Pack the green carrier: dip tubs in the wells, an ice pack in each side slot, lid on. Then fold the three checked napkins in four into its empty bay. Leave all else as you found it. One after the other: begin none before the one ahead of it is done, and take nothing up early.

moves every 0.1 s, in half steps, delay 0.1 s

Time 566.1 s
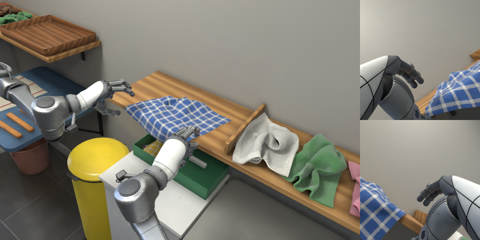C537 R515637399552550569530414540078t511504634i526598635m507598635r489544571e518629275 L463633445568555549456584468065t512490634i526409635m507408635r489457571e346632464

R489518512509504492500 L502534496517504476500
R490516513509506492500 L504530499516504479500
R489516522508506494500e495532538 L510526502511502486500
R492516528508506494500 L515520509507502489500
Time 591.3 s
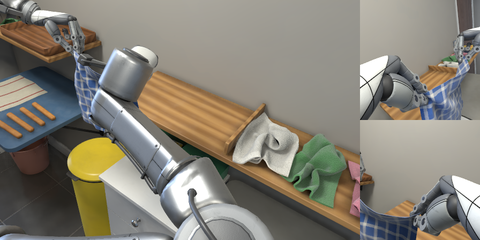C537 R475591411475583551536460584000t518544633i527552635m506547634r488547560e518573285 L431591444546583468412537469000t518455635i528446636m508448636r489453560e297571453

R500544497497500503500t502519492 L499544498498502504500t502478491
R500544497497500503500t502519492 L499546498497502505500t502478491
R499544498497498503500t502519492 L499544498t502478491
R499546498498498504500t502519492 L499546498498502504500t502478491
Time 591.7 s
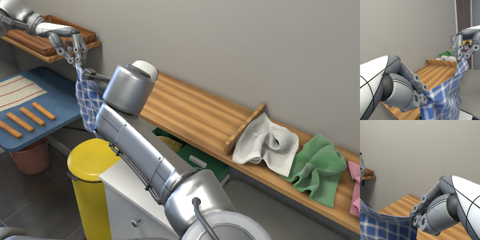C537 R475602411473583548536462585000t518544633i527552635m506547634r488547560e520579285 L431602444543584466411533469000t518455635i528446636m508448636r489453560e297573454

R500546497498500504500t502519492 L499546496t502478491
R500546497t502519492 L499544496t502478491
R499544498498500501500t502519492e505526506 L499546498500502503500t502478491
R499544498t502519492e504526507 L499546498t502478491
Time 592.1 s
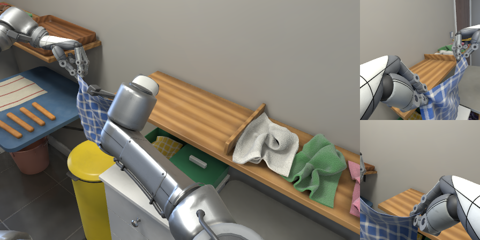C537 R475611411472583548537464585000t518544633i527552635m506547634r488547560e521585286 L431611444541584465410532470000t518455635i528446636m508448636r489453560e298577455

R500546497t502519492 L499546498t502478491
R500546497t502519492 L499544498t502478491
R500546497500502500500t502519492 L499544498t502478491
R499544498t502519492 L499546496t502478491
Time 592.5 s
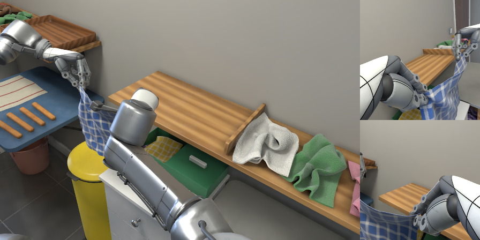C537 R476621411472583548538464585000t518544633i527552635m506547634r488547560e522593286 L430621445541585465410531470000t518455635i528446636m508448636r489453560e298581456

R497544497500502500500t502519492 L499546496500498500500t502478491
R497546497500504500500t502519492 L497546497500496500500t502478491
R497546497500504500500t502519492 L497544497502496499500t502478491
R499546498500504500500t502519492e502536509 L497544497502496499500t502478491
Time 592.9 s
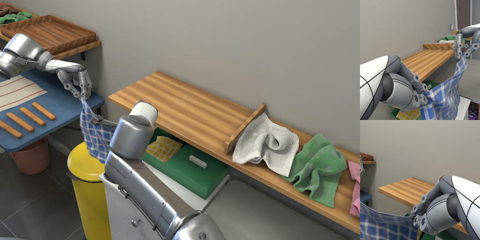C537 R476631411473583548540464584000t518544633i527552635m506547634r488547560e523602287 L430631444541585466410531468000t518455635i528446636m508448636r489453560e298588458

R500546497500506500500t502519492 L500546497503496500500t502478491
R500546497500506500500t502519492 L500546497503494500500t502478491
R499546496500506500500t502519492 L499546498503494500500t502478491
R497544497500508500500t502519492 L497546497502494499500t502478491e501546504
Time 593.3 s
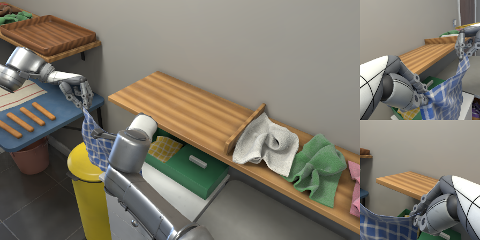C537 R476641411475583549543464583000t518544633i527552635m506547634r488547560e522610288 L430641445542585470412532466000t518455635i528446636m508448636r489453560e299598459

R497546497500508497500t502519492 L497546497503492497500t502478491
R497544497500508497500t502519492 L499544496504492499500t502478491
R497540497502506499500t502519492 L499540496504494499500t502478491
R499534498502506499500t502519492 L499536496504494499500t502478491
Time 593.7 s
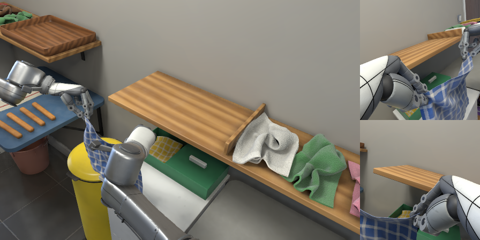C537 R476650411479583551547463580000t518544633i527552635m506547634r488547560e521620289 L430650444545586474414533462000t518455635i528446636m508448636r489453560e298609459

R499530498500506500500t502519492e495528507 L497530497504494499500t502478491
R497524497500506500500t502519492e497520505 L499524498t502478490
R497518497t502519492 L499518498502496499500t502478490
R499512498500502497500t502519492 L500512497t502477490
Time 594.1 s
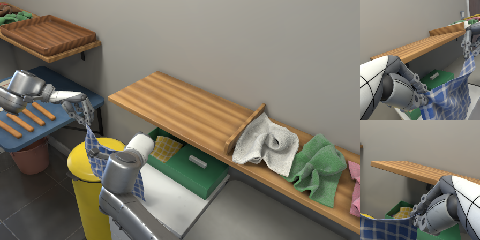C537 R476656411481583552550463578000t518545633i527552635m506547634r488547560e520625290 L430656445546586477415535460000t518455635i528446636m508449635r489453560e298616459

R500508497t502519492 L499506496t503477491
Rt502519492 Lt503477491
Rt502519492 Lt503477491
Rt502519492 Lt502477491
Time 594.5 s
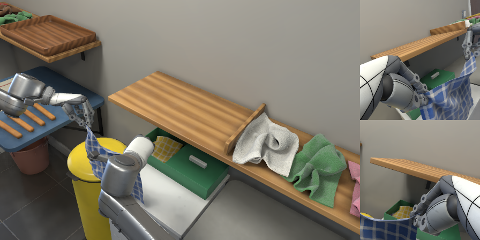C537 R476657411482584552550463578000t518545633i527552635m506547634r488547560e520626290 L430657444546586477416535459000t518455635i528446636m508449635r489453560e298617458

Rt502519492 L499500498t502477490
Rt502519492 Lt502477490
Rt502519492 Lt502477490
Rt502519492 Lt502477491
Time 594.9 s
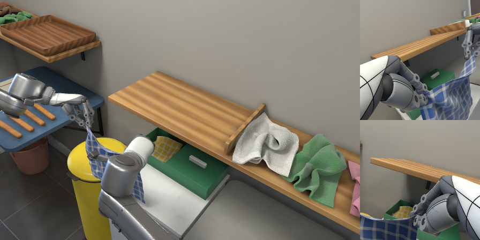C537 R476657411482584552550463578000t518545633i527552635m506547634r488547560e520626290 L430657444546586477416535459000t518455635i528446636m508449635r489453560e298617458

Rt502519492 Lt502477491
R500498500t502519492 Lt502477491
Rt502519492 Lt502477490
Rt502519492 Lt502478490
Rt502519492 Lt502477490
Rt502519492 Lt502477491
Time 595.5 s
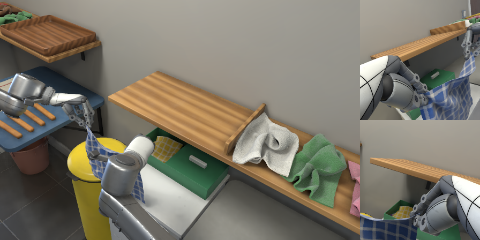C537 R476657411482584552550463578000t518545633i527552635m506547634r488547560e520626290 L430657444546586477416535459000t518455635i528446636m508449635r489453560e298617458

Rt502519492 Lt502477491
Rt502519492 Lt503477491
Rt502519492 Lt502477490
Rt502519492 Lt502477490
Rt502519492 Lt502477490
Rt502519492 Lt502477491
R500500497t502519492 Lt502477491
Rt502519492 L499500498502498499500t502477491
R500504497502502499500t502519492 L500504500503496497500t502477490
R500506500503504497500t502519492 L502506499503494495500t502477490
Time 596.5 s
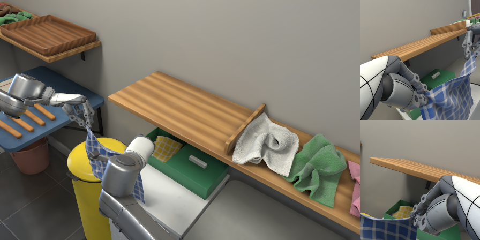C537 R476657411482583552550462578000t518545633i527552635m506547634r488547560e520627290 L430658445547586479417536458000t518455635i528446636m508449635r489453560e298619458

R503510503505504496500t502519492 L503510500505494493500t502477490
R504512505506504495500t502519492 L504514505505492491500t502477490
R505514506506506492500t502519492 L505514506507490489500t502477490
R508514509508506491500t502519492 L506514511508488488500t502477490
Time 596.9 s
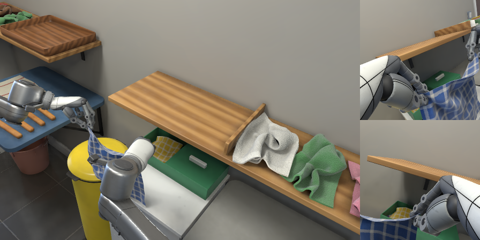C537 R477660412487582556551457574000t518544633i527552635m506547634r488547560e518632291 L432660446554583485421543455000t518455635i528446636m508449635r489453560e297629456

R509516514511508491500t502519492 L509516514510486487500t503477490
R511516517514508491500t502519492 L513516515510488487500t503477491
R511518517514508491500t502519492e485542510 L514518517509488485500t503477491
R513518515515508490500t502519492 L513518515509488485500t503477491
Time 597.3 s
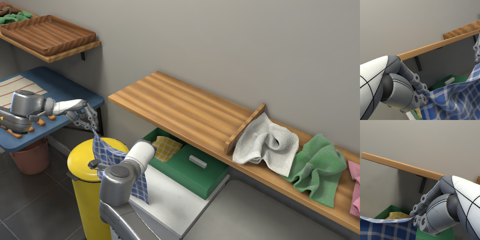C537 R480664417497577564552447567000t518544633i527552635m506547634r488547560e515641292 L435664451563577497431554451000t518455635i528446636m508449635r489453560e298644450

R511518517514508489500t502519492 L513518515510488487500t503477491e512570467
R511516517512508490500t502519492 L513516515510490487500t503477491e515562467
R512516518509506492500t502519492 L513518515507492489500t503477491e514556470
R514518517506504495500t502519492 L513518515505494493500t503477490
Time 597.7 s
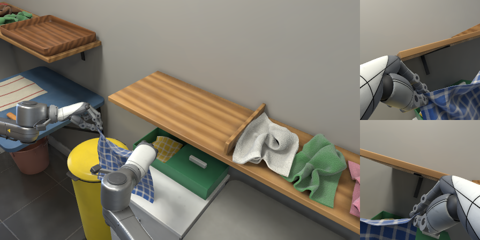C537 R483667421504572569551439560000t518544633i527552635m506547633r488547560e512649294 L437667454569572505439561450000t518455635i528446636m508449635r489453560e300657443

R514518517t502519492 L513518515503496497500t503477490
R511518517502502499500t502519492 L514516517503496497500t503477491
R511518517500502497500t502519492 L514518517503496497500t503477491
R511518517500502497500t502519492 L513518515503496500500t503477491
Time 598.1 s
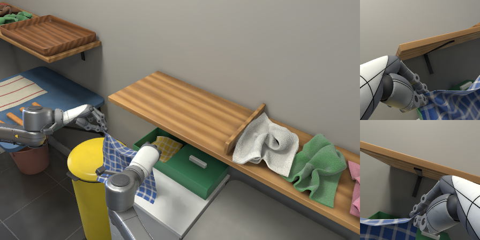C537 R486671425507571570551437559000t518544633i527552635m506547633r488547560e510652296 L441671458570571508441564450000t518455635i528446636m508449635r489453560e304663441

R513518515500502497500t502519492 L513518515503496500500t503477491
R513518515t502519492e496506514 L513518515503496500500t503477490
R513518515500500497500t502519492e496504514 L511520514503496500500t503477490
R511518517t502519492e494506515 L511518514t503477491
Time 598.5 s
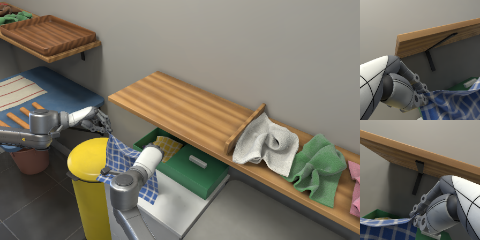C537 R489676429509571570550436558000t518544633i527552635m506547633r488547560e509654299 L443676462569571511442564449000t518455635i528446636m508449635r489453560e307667439

R511520514499502498500t502519492e494508515 L511518514501496502500t503477491
R511520514t502519492 L513518515t503477491
R510518515t502519492 L513520515501496502500t503477490
R511520517499500498500t502519492 L510520515t503477490
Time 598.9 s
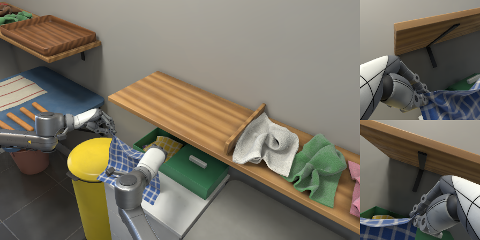C537 R492681433510571569550436558000t518544633i527552635m506547633r488547560e507656301 L447681466568572513443564448000t518455635i528446636m508449635r489453560e311670438

R511520514t502519492 L511520514501498502500t503477490
R511520514499502498500t502519492 L511520514501496502500t503477491
R510520515497502497500t502519492 L511520514503496503500t503477491
R510520515t502519492 L510522512503496503500t503477491
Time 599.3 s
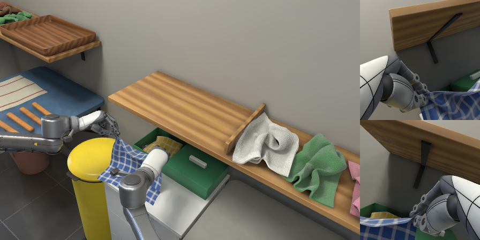C537 R494685436511572568550437559000t518544633i527552635m506547633r488547560e506658304 L449685469567573515443563448000t518455635i528446636m508449635r489453560e314673437

R511520514497500500500t502519492e497500518 L510520512t503477490
R510520512497500500500t502519492e497500518 L511520514501496502500t503477490
R510520512497502497500t502519492e494502518 L510520515501496504500t503477490
R509522514497502497500t502519492 L510522512501496504500t503477491
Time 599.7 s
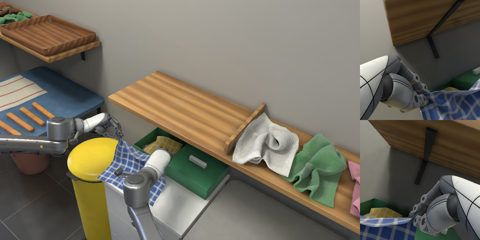C537 R497691440513574566549437560000t518544633i527552635m506547633r488547560e505658307 L451691473565574518443562447000t518455635i528446636m508449635r489453560e318675435

R509522514497502497500t502519492 L510520510501494502500t503477491
R507520512497502497500t502519492 L508520509503494500500t503477491
R506516508497502497500t502519492 L506518508504494502500t503477490e519512492
R504512505497502497500t502519492 L507514505504494502500t503477490
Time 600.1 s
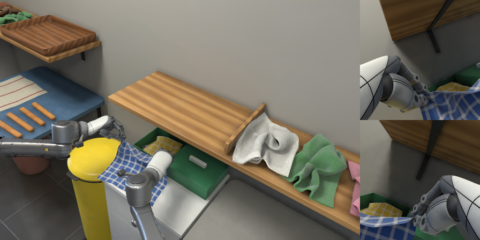C537 R499695442515575565549437561000t518544633i527552635m506547633r488547560e503660311 L453695476563574521444563446000t518455635i528446636m508449635r489453560e321678433

R503510503t502519492 L505508503504494502500t503477490
R503506503500502497500t502519492 L503504500t503477491
Rt502519492 L500502500501496502500t503477491
Rt502519492 L499500498500498500500t503477491
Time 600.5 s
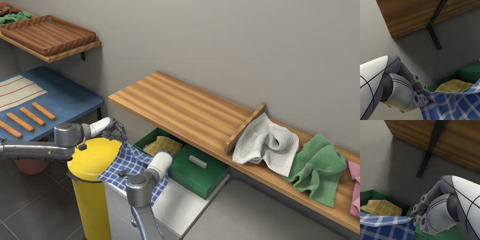C537 R499697443517575564549437560000t518545633i527552635m506547633r488547560e502661312 L454697476562575524445563445000t518455635i528446636m508449635r489453560e323679432

Rt502519492 Lt503477490
Rt502519492 Lt503477490
Rt502519492 Lt503477490
Rt502519492 Lt503477491
Rt502519492 L499496498t503477491
Rt502519492 L500494500t503477491
R497496497498500501500t502519492 L500490500501498502500t503477490
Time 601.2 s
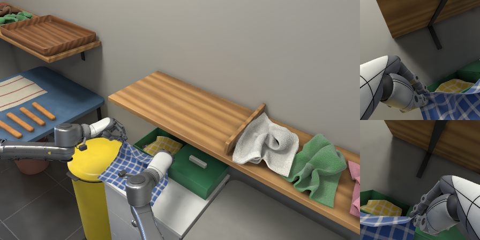C537 R499697443517575564549437560000t518545633i527552635m506547633r488547560e502661312 L454697476562575524446563445000t518455635i528446636m508449635r489453560e323679432

R496494495t502519492 L500486500t503477490
R496492495497500500500t502519492 L500482503501496502500t503477490
R493492495t502519492 L501480504501496502500t503477490
R493492495498498501500t502519492 L502478506503496500500t503477491
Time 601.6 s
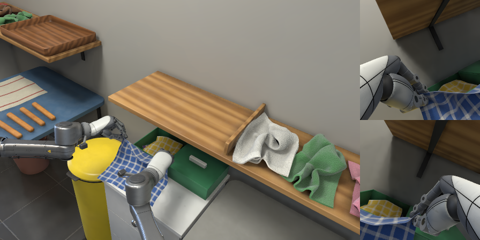C537 R499696442517576563549438561000t518545633i527552635m506547633r488547560e503660312 L454694477561575526446563444000t518455635i528446636m508449635r489453560e324678434

R495492494t502519492 L504478505504496499500t503477491
R496490495500500500500t502519492 L503478503506496498500t503477490
R496492495t502519492 L503482503506496495500t503477490
R495494497t502519492 L503488503505496496500t503477490
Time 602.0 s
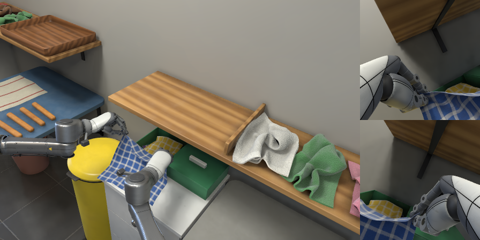C537 R498694442516576563549438562000t518545633i527552635m506547633r488547560e503659311 L455690479561574530448565445000t518455635i528446636m508449635r489453560e325678433

Rt502519492 L501492502503498497500t503477490
Rt502519492 L500494500t503477490
Rt502519492 L499498498502500499500t503477490
Rt502519492 L499498498t503477490
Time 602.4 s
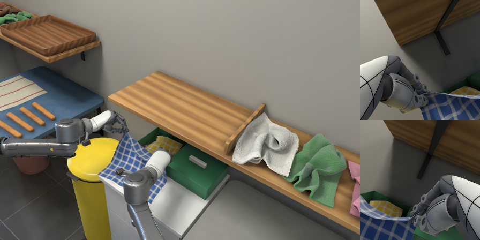C537 R497694442516576563549438562000t518545633i527552635m506547633r488547560e503659311 L455689479561572532450567445000t517455635i528446636m508450634r489453560e326679433

Rt502519492 Lt503477490
Rt502519492 Lt503477491
Rt502519492 Lt503477491
Rt502519492 Lt503477490
Rt502519492 L497498500t503477490
R496498501t502519492 L497500503t503477490
R495500504502500499500t502519492 L497500505t503477490
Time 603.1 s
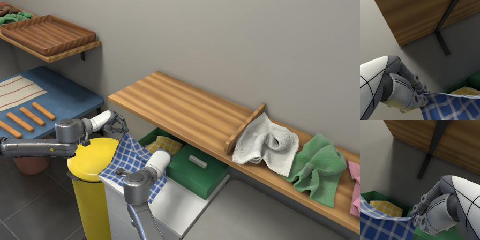C537 R497694442516576563549438562000t518545633i527552635m506547633r488547560e503659311 L455689480562572532450567445000t517456635i528447635m508450634r489453560e326679432

R494502505t502519492 L496500508t503477490
R495504507503500497500t502519492 L493502511t503477490
R494504508t502519492e493504514 L493502511t503477491
R494504508502500499500t502519492 L495502509500498500500t503477491
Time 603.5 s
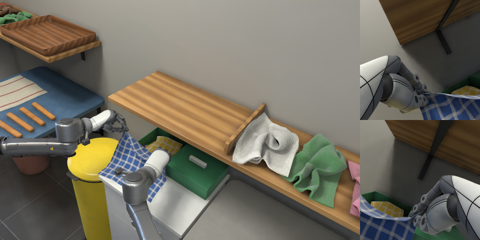C537 R496695443517575564548437561000t518545633i527552635m506547633r488547560e502661313 L454690482562572532450567445000t517456635i528447635m507450634r489453560e325679433

R494502508502500499500t502519492 L495502509t503477490
R495504507500498497500t502519492 L495502507500498500500t503477490
R495502504500498497500t502519492 L495500504t503477490
Rt502519492 Lt503477490
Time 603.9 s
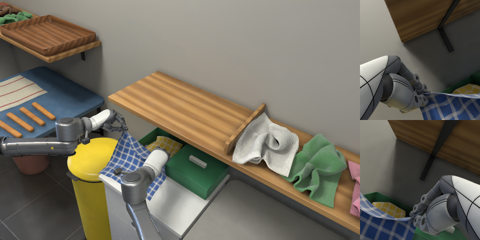C537 R495696445518574564547436561000t518545633i527552635m506547633r488547560e501661315 L453690484561572533451567445000t517456635i528447635m507450634r489453560e325679432

R499498498t502519492 Lt503477490
R500498500t502519492 L499498498t503477490
Rt502519492 Lt503477491
Rt502519492 Lt503477491
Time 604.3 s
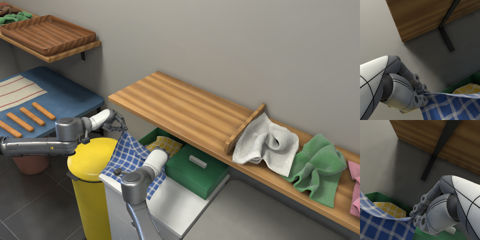C537 R495696446518574565546436561000t518545633i527552635m506547633r488547560e501662315 L453690484561572533451567445000t517456635i528447636m508450634r489453560e325679432

Rt502519492 Lt503477490
Rt502519492 L497500497t503477490
R499500498502500499500t502519492 L496504495502498499500t503477490
R502504499t502519492 L494510489t503477490e501510489
R503506500503500497500t502519492 L490518485t503477490
R501510502t502519492 L486524483504498499500t503477490
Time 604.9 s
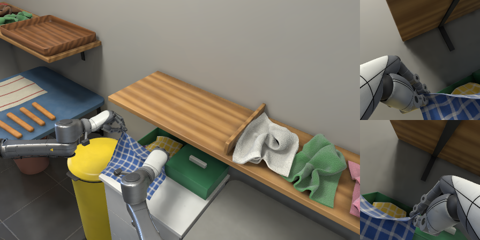C537 R495697446518574565546435561000t518545633i527552635m506547633r488547560e500662315 L452692483561572534452568444000t517456635i528447635m507450634r489453560e324681430

R501512502505498496500t502519492 L485528481505498496500t503477490
R502514499505500496500t502519492 L488528479505498496500t503477490
R502516496505500496500t502519492 L488528479503498497500t503477491
R499518496505500496500t502519492 L491528479503498497500t503477491
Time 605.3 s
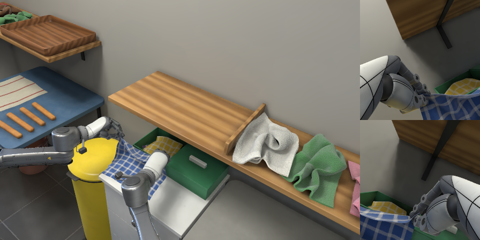C537 R496700446520571567544432559000t518545633i527552635m506547633r488547560e498665315 L449698479562570537453570446000t517456635i528447635m507450634r489453560e324688419

R498520494505498496500t502519492 L492526481505498496500t503477490
R496520493505498496500t502519492e492510499 L492524481505498496500t503477490
R497518490505500496500t502519492e494508499 L491522479t503477490
R494518487503500497500t502519492 L489520478503500497500t503477490
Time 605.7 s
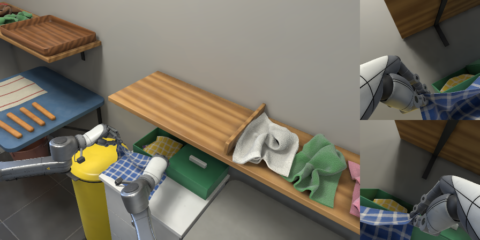C537 R496704445521568570541429557000t518545633i527552635m506547633r488547560e496668314 L448704476563567539456572447000t517456635i528447635m507450634r489453560e325694408

R495518484503500497500t502519492 L489518478503500497500t503477490
R493516482503500497500t502519492 L489518478503498497500t503477491
R493514482503498497500t502519492 L491514479503498497500t503477491e522520438
R492514481503498497500t502519492 L492512478503498497500t503477491e518516444
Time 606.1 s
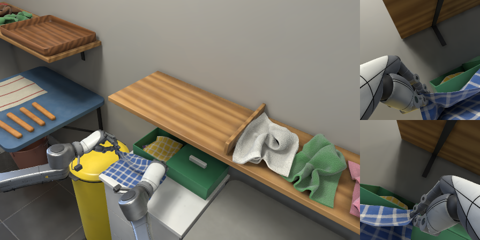C537 R494708442523567571540427555000t518545633i527552635m506547633r488547560e495670311 L446708471564565541457574448000t517456635i528447635m507450634r489453560e328699395

R492514481t502519492 L489512478503500497500t503477490e512512454
R491514479503500497500t502519492 L489516478502500499500t503477490e497504477
R489512478t502519492 L489516478502500499500t503477490e473494512
R489512478503500497500t502519492 L489512478t503477490e461488532
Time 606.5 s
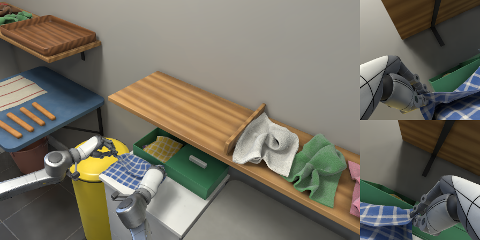C537 R493711438524565573538425554000t518544633i527552635m506547633r488547560e494672308 L444712467564564542458575449000t517456635i528447635m507450634r489453560e326700390

R488512479t502519492 L488510479503500497500t503477490
R488510479503500497500t502519492 L489510478t503477490
R489510478t502519492 L488508476503498497500t503477490
R489508478503498497500t502519492 L488508476t503477490
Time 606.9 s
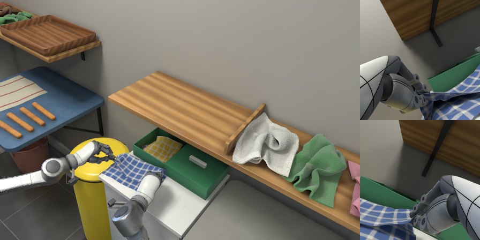C537 R491714434525563574537424553000t518544633i527552635m506547633r488547560e493673305 L441715462565562544460577450000t517456635i528447635m507450634r489453560e319698393

R491508479t502519492 L489506478502500499500t503476490
R492506481503500497500t502519492 L492506481t503476490
R493504485t502519492 L493504485502500499500t503476490
R493502488t502519492 L494502489t503476490
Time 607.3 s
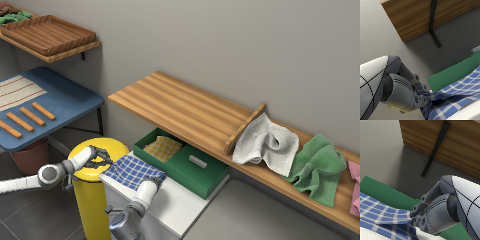C537 R489716430525561575536422551000t518544633i527552635m506547633r488547560e492674302 L440716458565561545461578451000t517456635i528447635m507450634r489453560e316698393

R495502491t502519492 L496500493t503476490
Rt502519492 Lt503476490
Rt502519492 Lt503476490
Rt502519492 L499500498t503476490
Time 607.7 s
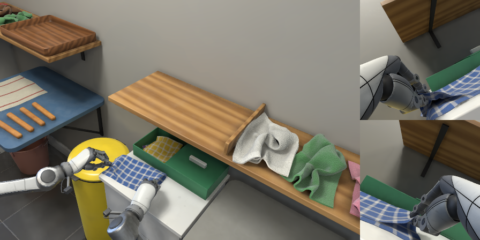C537 R488716429525561575536422551000t518544633i527552635m506547633r488547560e492675301 L439716457565561545461578451000t517456635i528447635m507450634r489453560e316698393

Rt502519492 Lt503476490
Rt502519492 L499498498t503476490
Rt502519492 Lt503476490
Rt502519492 Lt503476490
R498498494502500499500t502519492 L496498495503500500500t503476490
R495498491500500497500t502519492 L495500491t503476490
